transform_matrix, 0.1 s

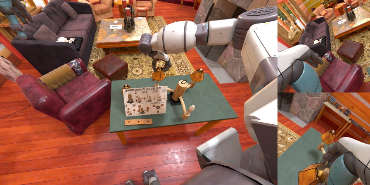R 632 -435 953, -2 -2 -100, -30 -95 3, 51, tips 22 21 153, 33 93 155, 9 92 154. L 687 166 1336, 0 0 -100, -100 0 0, 119, tips 22 14 152, 30 -130 154, 6 -130 154. Base. Camera 128 -31 1512, 54 -25 -81, -42 -91 0
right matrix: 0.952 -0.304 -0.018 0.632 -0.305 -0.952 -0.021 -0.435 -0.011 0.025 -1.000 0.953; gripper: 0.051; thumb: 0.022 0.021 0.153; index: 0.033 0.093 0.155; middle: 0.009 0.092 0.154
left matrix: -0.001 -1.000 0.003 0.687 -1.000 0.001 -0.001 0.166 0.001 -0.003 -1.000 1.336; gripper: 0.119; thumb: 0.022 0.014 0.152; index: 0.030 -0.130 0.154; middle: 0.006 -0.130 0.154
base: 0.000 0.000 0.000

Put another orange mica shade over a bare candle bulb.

right matrix: 0.955 -0.295 -0.028 0.631 -0.296 -0.955 -0.021 -0.436 -0.021 0.028 -0.999 0.938; gripper: 0.036; thumb: 0.022 0.034 0.151; index: 0.033 0.086 0.154; middle: 0.009 0.085 0.152
left matrix: -0.001 -1.000 0.003 0.688 -1.000 0.001 -0.001 0.166 0.001 -0.003 -1.000 1.335
